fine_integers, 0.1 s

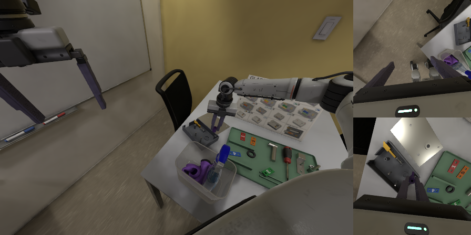R 475 -408 101, 0 0 -100, -61 -79 0, 21. L 465 121 408, 0 0 -100, 0 -100 0, 128. Base. Head -23 43. Camera 146 -33 598, 67 -29 -68, -39 -92 0
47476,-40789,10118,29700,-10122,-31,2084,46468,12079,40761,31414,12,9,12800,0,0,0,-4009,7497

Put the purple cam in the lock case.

47535,-37058,10234,31113,-4396,-3,1213,46479,12106,40690,31408,19,4,12800,0,1,0,-4003,7497
